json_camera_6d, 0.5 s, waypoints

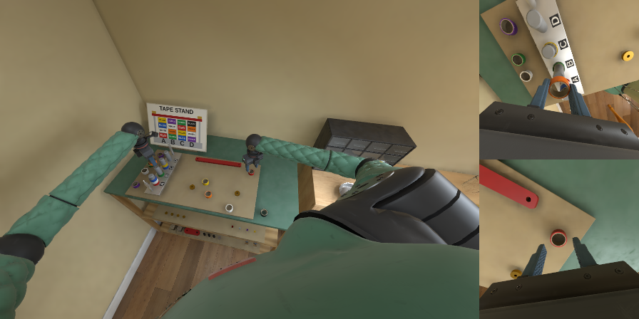R 73 49 963, 0 64 77, 87 -38 32, 52. L -478 10 875, 0 64 76, 71 54 -45, 37. Base. Camera 1658, 0 -64 -77
{"right": {"position": [0.073, 0.049, 0.963], "rotation": [-0.496, -0.665, 0.557, 0.868, -0.379, 0.321], "gripper": 0.052}, "left": {"position": [-0.478, 0.010, 0.875], "rotation": [0.699, -0.544, 0.464, 0.715, 0.537, -0.448], "gripper": 0.037}, "base": [0.000, 0.000, 0.000]}

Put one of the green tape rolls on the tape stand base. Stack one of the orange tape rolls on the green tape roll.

{"right": {"position": [0.074, 0.049, 0.963], "rotation": [-0.497, -0.665, 0.558, 0.868, -0.379, 0.321], "gripper": 0.052}, "left": {"position": [-0.478, 0.032, 0.903], "rotation": [0.699, -0.544, 0.464, 0.715, 0.537, -0.448], "gripper": 0.029}, "base": [0.000, 0.000, 0.000]}
